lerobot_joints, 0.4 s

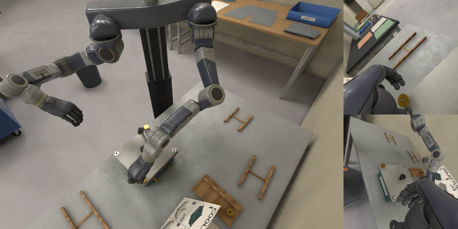R joints 107 70 -69 95 110 -109 -80, 267 -436 322, 0 -1 -100, 26 97 -1, 40, tips 15 19 124, 21 74 126, 4 74 125, -13 75 122, -28 76 109. L joints -11 59 -67 51 59 -49 -11, 516 -194 146, 0 -1 -100, -42 91 0, 44, tips 15 -17 125, 24 -76 125, 7 -76 125, -10 -40 66, -21 -39 60. Torso joints 754. Base. Camera 855 -88 916, -64 10 -76, 22 97 -5
{"right_j1.pos": 106.9, "right_j2.pos": 70.2, "right_j3.pos": -69.1, "right_j4.pos": 95.0, "right_j5.pos": 109.7, "right_j6.pos": -109.2, "right_j7.pos": -80.1, "right_grip.pos": 41, "right_thumb_x.pos": 15.0, "right_thumb_y.pos": 19.2, "right_thumb_z.pos": 124.4, "right_index_x.pos": 21.3, "right_index_y.pos": 74.2, "right_index_z.pos": 125.6, "right_middle_x.pos": 4.3, "right_middle_y.pos": 73.6, "right_middle_z.pos": 125.4, "right_ring_x.pos": -13.0, "right_ring_y.pos": 74.7, "right_ring_z.pos": 122.0, "right_little_x.pos": -27.6, "right_little_y.pos": 76.1, "right_little_z.pos": 109.3, "left_j1.pos": -11.2, "left_j2.pos": 58.7, "left_j3.pos": -67.0, "left_j4.pos": 51.2, "left_j5.pos": 58.6, "left_j6.pos": -49.3, "left_j7.pos": -10.6, "left_grip.pos": 46, "left_thumb_x.pos": 14.8, "left_thumb_y.pos": -17.1, "left_thumb_z.pos": 124.5, "left_index_x.pos": 24.0, "left_index_y.pos": -76.3, "left_index_z.pos": 125.1, "left_middle_x.pos": 6.7, "left_middle_y.pos": -75.5, "left_middle_z.pos": 125.0, "left_ring_x.pos": -9.7, "left_ring_y.pos": -40.3, "left_ring_z.pos": 66.1, "left_little_x.pos": -21.0, "left_little_y.pos": -38.9, "left_little_z.pos": 59.7, "t1.pos": 753.5, "forward.pos": 0.0, "left.pos": 0.0, "turn_left.pos": 0.0}

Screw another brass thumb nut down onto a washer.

{"right_j1.pos": 106.9, "right_j2.pos": 70.2, "right_j3.pos": -69.1, "right_j4.pos": 95.0, "right_j5.pos": 109.8, "right_j6.pos": -109.2, "right_j7.pos": -80.1, "right_grip.pos": 41, "right_thumb_x.pos": 15.2, "right_thumb_y.pos": 19.0, "right_thumb_z.pos": 124.4, "right_index_x.pos": 21.3, "right_index_y.pos": 73.7, "right_index_z.pos": 125.6, "right_middle_x.pos": 4.3, "right_middle_y.pos": 73.5, "right_middle_z.pos": 125.3, "right_ring_x.pos": -13.0, "right_ring_y.pos": 74.7, "right_ring_z.pos": 122.0, "right_little_x.pos": -28.0, "right_little_y.pos": 76.6, "right_little_z.pos": 109.3, "left_j1.pos": -10.9, "left_j2.pos": 58.6, "left_j3.pos": -69.6, "left_j4.pos": 54.5, "left_j5.pos": 46.3, "left_j6.pos": -50.2, "left_j7.pos": 11.3, "left_grip.pos": 46, "left_thumb_x.pos": 14.4, "left_thumb_y.pos": -16.5, "left_thumb_z.pos": 123.8, "left_index_x.pos": 24.1, "left_index_y.pos": -76.6, "left_index_z.pos": 125.2, "left_middle_x.pos": 6.7, "left_middle_y.pos": -75.7, "left_middle_z.pos": 125.1, "left_ring_x.pos": -9.7, "left_ring_y.pos": -40.3, "left_ring_z.pos": 65.8, "left_little_x.pos": -20.7, "left_little_y.pos": -38.8, "left_little_z.pos": 59.7, "t1.pos": 753.2, "forward.pos": -0.1, "left.pos": -0.1, "turn_left.pos": 0.0}
